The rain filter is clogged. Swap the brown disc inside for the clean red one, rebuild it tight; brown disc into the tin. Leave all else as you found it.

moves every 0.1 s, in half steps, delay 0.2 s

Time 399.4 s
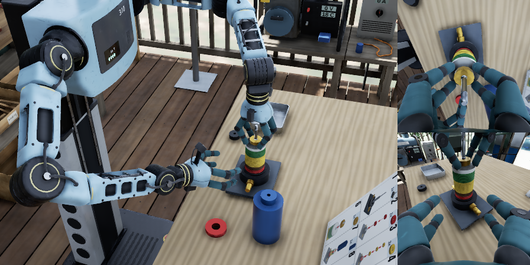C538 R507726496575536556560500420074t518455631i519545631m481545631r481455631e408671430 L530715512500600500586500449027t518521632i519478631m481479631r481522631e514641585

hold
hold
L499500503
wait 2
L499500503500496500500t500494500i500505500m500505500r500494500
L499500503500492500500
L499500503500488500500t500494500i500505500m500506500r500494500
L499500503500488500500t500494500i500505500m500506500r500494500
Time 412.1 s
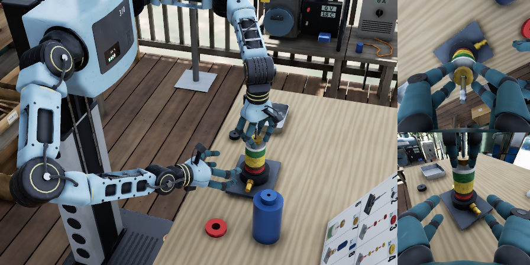C538 R507725496575536556560500420074t518455631i519545631m481545631r481455631e408671430 L530714513500600500409500459028t518522631i519478631m481478631r481521631e514639585

L499500503500644500500e501502502
L498500501500644500500
L498500501500642500500e500496500
L500500500500642500500
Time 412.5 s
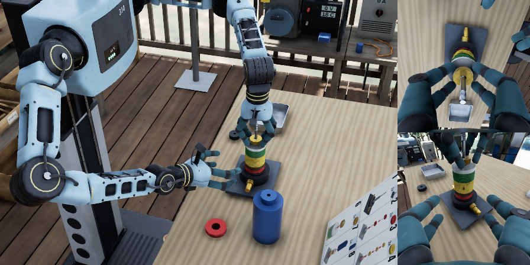C538 R507726496575536556560500420074t518455631i519545631m481545631r481455631e408671430 L530714513500600500405500532027t519521631i519478631m481478631r481521631e514640585

L499500503500642500500
L499500503500644500500e500498500
L499500503500644500500
L500500500500644500500
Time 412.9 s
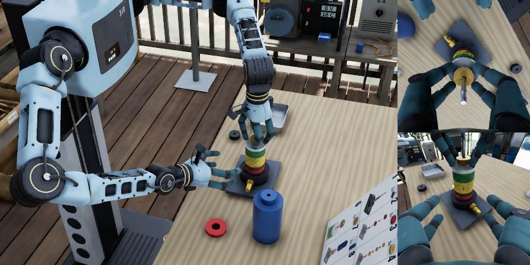C538 R507726496575536556560500420074t518455631i519545631m481545631r481455631e408671430 L530714513500600500472500596027t519521631i519478631m481478631r481521631e514640585

L498500501502642499500
L498500501500642500500e500502500
L498500501500642500500
L499500503500644500500
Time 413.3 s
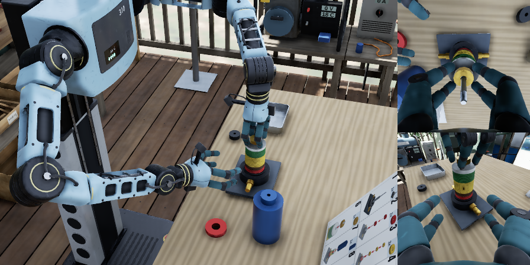C538 R507726496575536556560500420074t518455631i519545631m481545631r481455631e408671430 L530714513500600500554500584027t519521631i519478631m481478631r481521631e514641585

L499500503500644500500e500500500
L499500503502640499500
L498500501500632500500
L498500501499608498500e500494500
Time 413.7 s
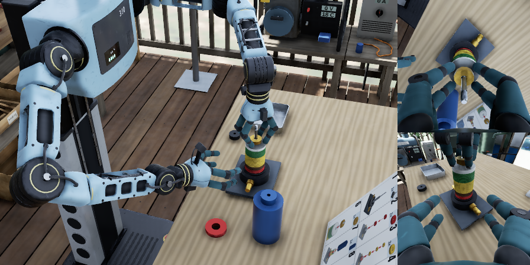C538 R507726496575536556560500420074t518455631i519545631m481545631r481455631e408671430 L530714513500600500599500514027t519521631i519478631m481478631r481521631e514641585

L498500501499580498500
L499500503499546498500
L498500501
L498500501500506500500
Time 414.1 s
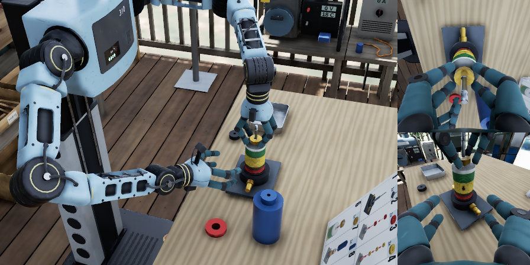C538 R507726496575536556560500420074t518455631i519545631m481545631r481455631e408671430 L530714513500600500589500454027t519521631i519478631m481478631r481521631e514640585

hold
hold
L499500503500496500500t500495500i500505500m500504500r500496500
L499500503500492500500
